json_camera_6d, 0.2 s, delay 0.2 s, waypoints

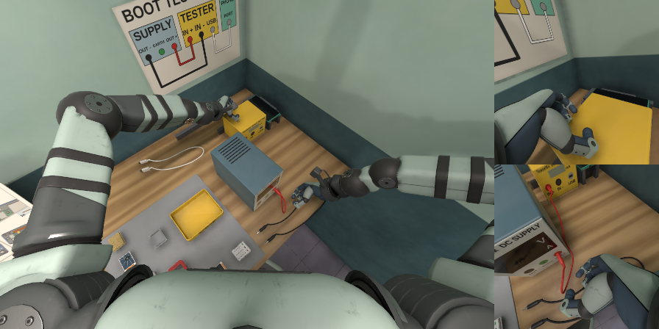R 141 117 631, -71 63 30, 12 -31 94, 16, tips 14 20 90, 14 59 92, 6 37 62, -8 34 55. L -41 -203 776, 58 23 78, 20 89 -42, 23, tips 18 -12 90, 14 -58 91, 5 -37 62, -9 -34 55. Base. Head 1 60. Camera 1470, 0 -50 -87
{"right": {"position": [0.141, 0.117, 0.631], "rotation": [-0.691, -0.709, -0.144, 0.124, -0.312, 0.942], "gripper": 0.016, "thumb": [0.014, 0.020, 0.090], "index": [0.014, 0.059, 0.092], "middle": [0.006, 0.037, 0.062], "ring": [-0.008, 0.034, 0.055]}, "left": {"position": [-0.041, -0.203, 0.776], "rotation": [0.787, -0.400, -0.469, 0.201, 0.886, -0.418], "gripper": 0.023, "thumb": [0.018, -0.012, 0.090], "index": [0.014, -0.058, 0.091], "middle": [0.005, -0.037, 0.062], "ring": [-0.009, -0.034, 0.055]}, "base": [0.000, 0.000, 0.000], "head": [0.024, 1.047]}

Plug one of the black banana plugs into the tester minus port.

{"right": {"position": [0.131, 0.138, 0.619], "rotation": [-0.791, -0.425, -0.441, -0.171, -0.537, 0.826], "gripper": 0.015, "thumb": [0.014, 0.020, 0.090], "index": [0.014, 0.059, 0.091], "middle": [0.006, 0.037, 0.062], "ring": [-0.008, 0.034, 0.055]}, "left": {"position": [-0.041, -0.198, 0.780], "rotation": [0.791, -0.398, -0.465, 0.201, 0.886, -0.417], "gripper": 0.024, "thumb": [0.015, -0.010, 0.090], "index": [0.014, -0.058, 0.091], "middle": [0.005, -0.037, 0.062], "ring": [-0.009, -0.034, 0.056]}, "base": [0.000, 0.000, 0.001], "head": [0.023, 1.045]}
